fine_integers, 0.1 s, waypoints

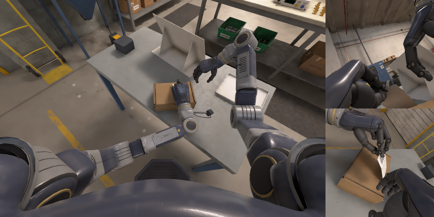R 561 -221 953, 0 0 -100, 4 100 0, 45, tips 15 17 124, 21 76 125, 4 77 125, -12 77 122, -27 79 109. L 517 -93 968, 86 7 -50, -49 -16 -86, 0, tips 15 -39 123, 25 -48 125, 5 -51 125, -10 -43 56, -22 -42 51. Base. Head 0 60. Camera 100 -2 1454, 49 0 -87, 0 -100 0
56084,-22095,95301,-600,-31405,-27,4458,1528,1700,12414,2123,7640,12528,406,7676,12512,-1236,7741,12157,-2728,7923,10909,51719,-9305,96820,-17477,14166,-9306,0,1495,-3911,12347,2469,-4754,12471,479,-5078,12485,-1004,-4318,5570,-2184,-4212,5112,0,0,0,9,10518

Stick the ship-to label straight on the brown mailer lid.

56088,-22106,95298,-599,-31373,-56,4410,1542,1689,12414,2126,7648,12527,407,7683,12508,-1237,7725,12154,-2797,7901,10953,51725,-9301,95746,-17478,14168,-9301,0,1779,-5907,11489,2193,-4104,12197,492,-4276,12032,-1034,-4262,5585,-2118,-4124,5192,-33,13,5,-23,10503
